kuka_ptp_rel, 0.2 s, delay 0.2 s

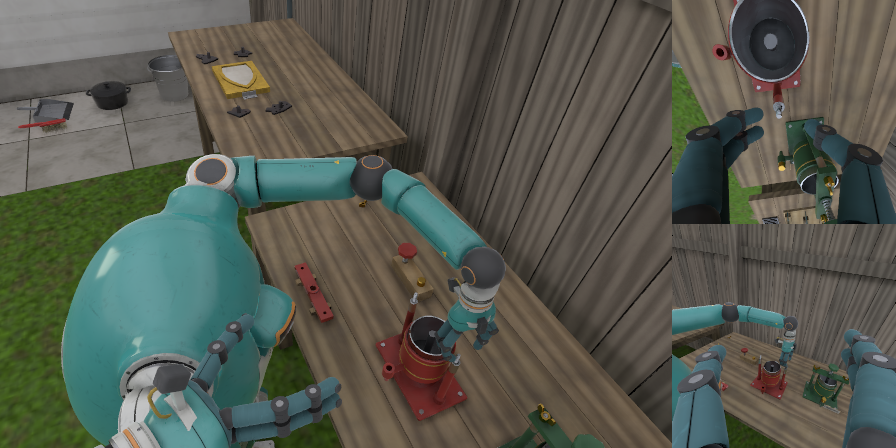R joints 26 76 90 143 -54 83 -63, 186 -253 1336, 77 63 -10, 64 -74 21, 126, tips 0 -75 146, 12 74 147, -12 74 147. L joints 105 25 -75 67 -88 85 75, 541 -50 985, 9 -6 -99, 98 18 8, 45, tips 0 32 146, 12 -31 147, -12 -31 147. Torso joints 469. Base. Camera 205 -512 1794, 9 71 -70, 100 -8 5

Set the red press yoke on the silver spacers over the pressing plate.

L: PTP_REL {A1 -1.49, A2 5.42, A3 -0.70, A4 12.64, A5 -12.15, A6 -6.69, A7 10.51}
L: GRIP(50.5)
